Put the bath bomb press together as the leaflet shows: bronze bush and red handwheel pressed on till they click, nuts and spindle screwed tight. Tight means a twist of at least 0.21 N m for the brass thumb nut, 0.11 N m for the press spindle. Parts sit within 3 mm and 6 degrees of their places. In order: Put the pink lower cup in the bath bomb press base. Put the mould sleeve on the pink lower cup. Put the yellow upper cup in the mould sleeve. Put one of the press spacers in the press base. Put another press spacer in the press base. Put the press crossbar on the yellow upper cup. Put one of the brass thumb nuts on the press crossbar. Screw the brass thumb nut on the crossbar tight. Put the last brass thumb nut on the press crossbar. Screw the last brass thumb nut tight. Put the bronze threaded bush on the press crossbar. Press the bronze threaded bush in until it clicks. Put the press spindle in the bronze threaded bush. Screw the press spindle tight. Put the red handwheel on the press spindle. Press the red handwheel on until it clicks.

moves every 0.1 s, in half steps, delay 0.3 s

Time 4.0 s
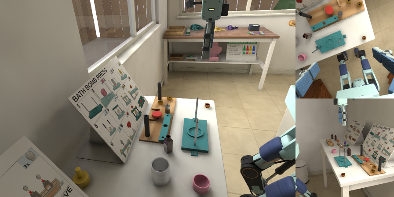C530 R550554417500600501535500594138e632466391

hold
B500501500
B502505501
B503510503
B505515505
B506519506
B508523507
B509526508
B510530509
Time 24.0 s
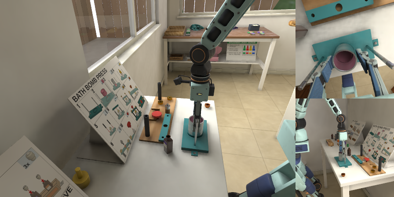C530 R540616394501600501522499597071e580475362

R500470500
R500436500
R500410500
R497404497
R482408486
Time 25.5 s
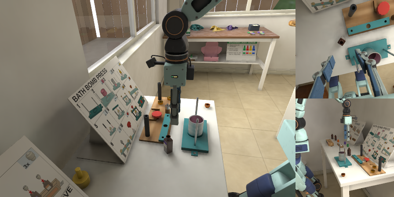C530 R514590371501600501522499597059e583470348

R423508430498500500496
R420508433
R419510439500500502497
R413512445
R409514454
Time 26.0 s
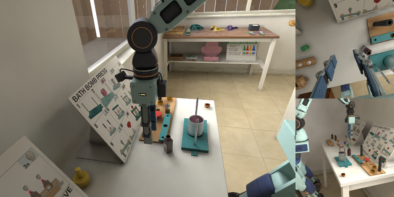C530 R492592352501600501522499597050e568476348

R403518466
R401520475499500502497
R402520487
R401522497
R399524506
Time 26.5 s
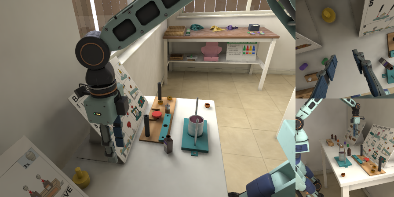C530 R467596340501600501523499597045e548489345

R404524511
R425518512
R449512510
R474506504
R490502502
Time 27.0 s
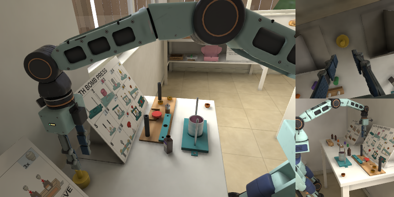C530 R441602341501600500523499597044e528515342

hold
hold
R500524500
R500546502
R500556502
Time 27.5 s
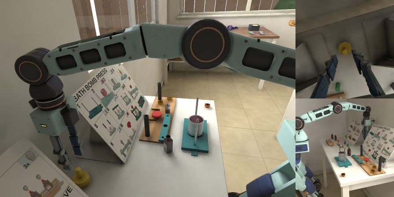C530 R436603342500600501523499597044e523526340

R499548502
R500544500
R500536500
R500518500
R500506500
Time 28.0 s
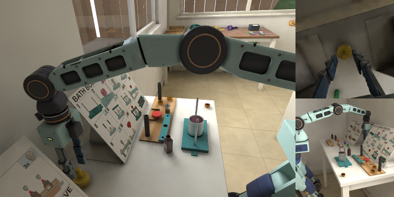C530 R436615342500600501523499597044e522529341

hold
R500500500500500502460
R500500500500500502460
R500498500500500500460
R500498500500500500464
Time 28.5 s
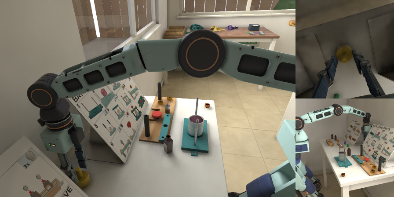C530 R436618342500600501523499597044e522531341

hold
R500500500
hold
hold
hold
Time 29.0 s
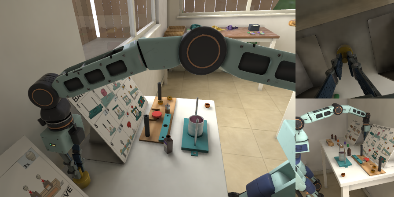C530 R436618342499600501523499597015e522530341

hold
R504468499
R514436497
R542422494
R571436489e554390520
R589446487e566388519
R598454487
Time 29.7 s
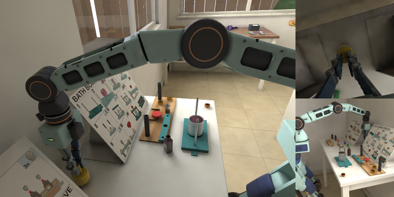C530 R437611342499600501523499597015e524524341

R601460492
R602462504
R602464521
R597466534
R592468548
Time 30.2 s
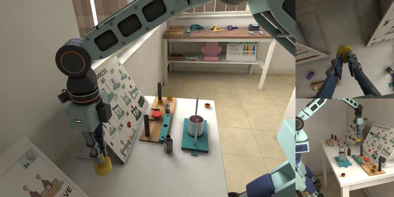C530 R460597338498600501523499597015e543494344

R587470555
R583474564
R581476569
R577476572
R578476574
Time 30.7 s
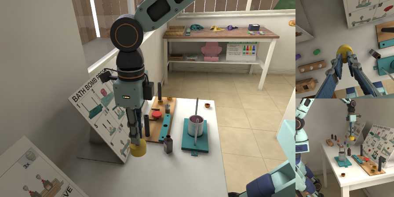C530 R487588348498600501523500597015e566477346

R578476574
R578476574
R577478570
R579480571
R577490572
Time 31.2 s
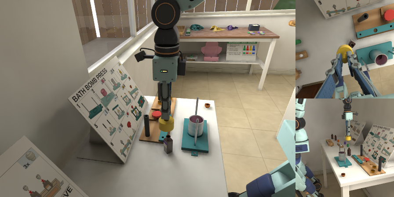C530 R509582367498600501523500597015e584469345

R577506570
R567540562
R553564549
R535568533
R518552516
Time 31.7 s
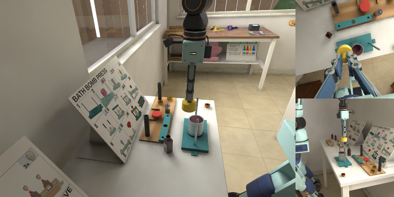C530 R531579385499600500523500597015e595466342

R508530506
hold
hold
hold
R498516500
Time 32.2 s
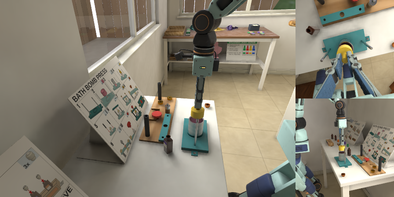C530 R540593393500600501522500597015e592468348

R497532503
R499534502
R500526502
R500532500
R500542500
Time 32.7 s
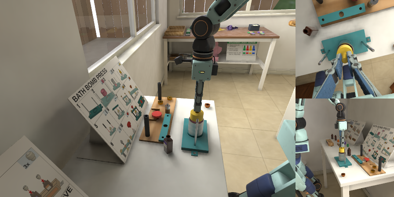C530 R539597393500600501523500597015e590469350

R500538500
R500526500
R500512500
hold
hold
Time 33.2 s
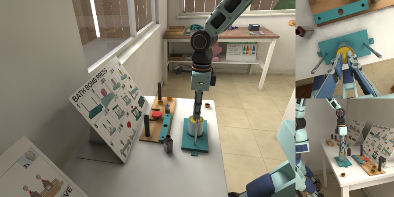C530 R540607394500600500522500597015e586471355

R500502498500500500515
hold
hold
hold
hold
hold
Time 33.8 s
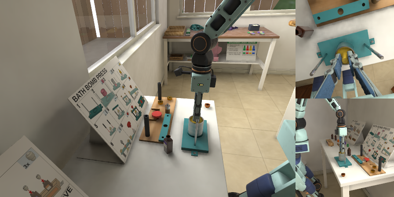C530 R539608393499600501522500597024e585472356

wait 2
R498466500
R490436500500500500504
R461430499
R428446499500500498507
R403464501
R393480499500500498504e448524531
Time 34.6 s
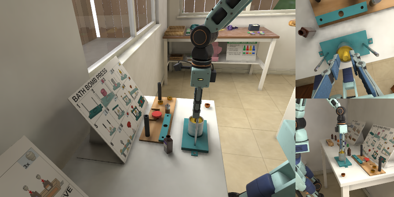C530 R538601394499600501523499597030e588470352

R390490498
R391490500500502502504
R390490498
R397494498
R421508499
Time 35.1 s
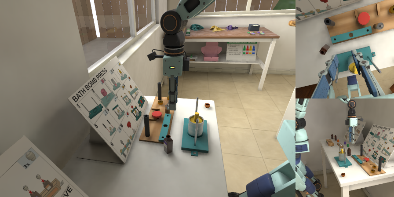C530 R514591394501600501523499597041e578474357

R451520500
R477516499
R494506499
hold
hold
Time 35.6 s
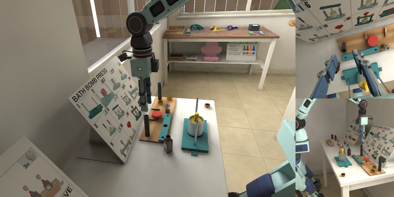C530 R490592394501600501524499597045e562484362

R502524501
R504548499
R504558499
R502552500
R502546500
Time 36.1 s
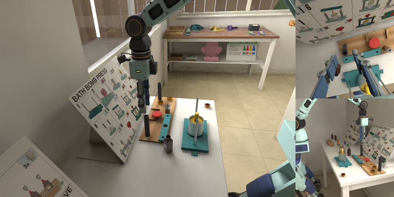C530 R489594394500600501523499597045e562485362

R500538500
R500522500
hold
hold
R500500500498500500460
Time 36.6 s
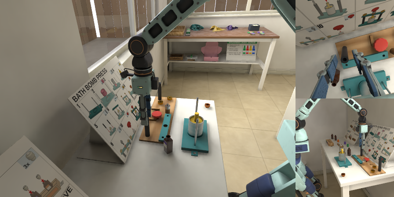C530 R490608394500600501523499597045e557489365

R500500500498500500460
R500500500500500500460
R500500500500500500467
hold
hold
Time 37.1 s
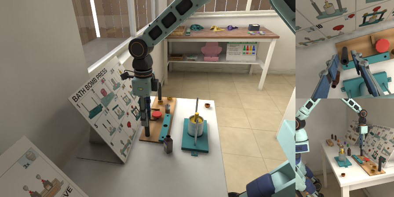C530 R490609394500600500523500597033e557490366

hold
hold
R502470500
R504440501
R516420506
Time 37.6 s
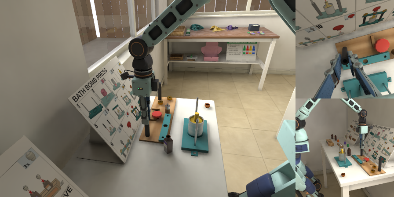C530 R490609394500600500523500597019e557490366

R534420512
R556428519
R572442526
R579450530
R583452529
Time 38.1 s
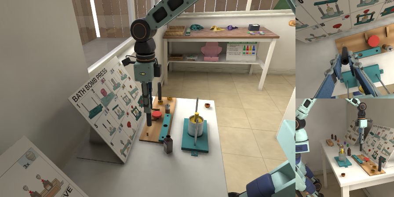C530 R494594395499600500524500597019e565483362

R583454529
R581454530500498498500
R584454531
R584458531
R586464531
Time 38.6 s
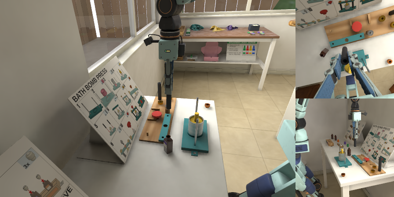C530 R515579402499600500523500597019e582473357

R581474528
R561496522
R538514513
R516514508
R504506501
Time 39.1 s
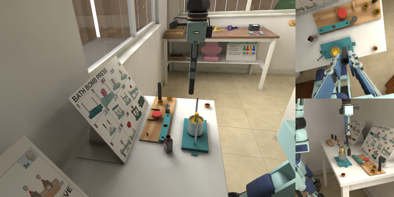C530 R538569410499600500523500597019e594468349

hold
hold
R500516502502500500500
R500532502
R500532502
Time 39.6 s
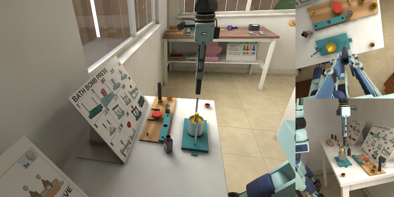C530 R544571412500600500523500597019e595468349

R500526500
R500530500
R500538500
R500548500
R500552500
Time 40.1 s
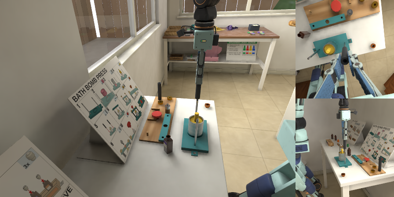C530 R544577412500600500523499597019e594468351

R500552500502500501500
R500552500
R500552500
R500552502
R500554502e486516534
